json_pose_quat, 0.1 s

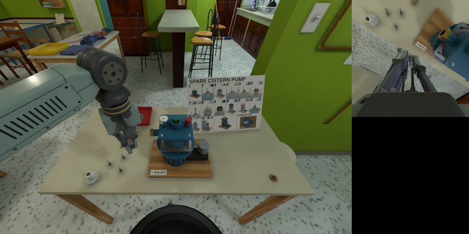R 495 142 237, 0 0 -100, 53 -85 0, 11. Base. Head 0 43. Camera 238 0 595, 73 0 -68, 0 -100 0
{"arm": {"position": [0.495, 0.142, 0.237], "rotation": [0.001, -0.961, -0.278, 0.000], "gripper": 0.011}, "base": [0.000, 0.000, 0.000], "head": [0.001, 0.751]}

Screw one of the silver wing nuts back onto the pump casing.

{"arm": {"position": [0.508, 0.093, 0.278], "rotation": [-0.001, -0.971, -0.240, 0.000], "gripper": 0.007}, "base": [0.000, 0.000, -0.001]}
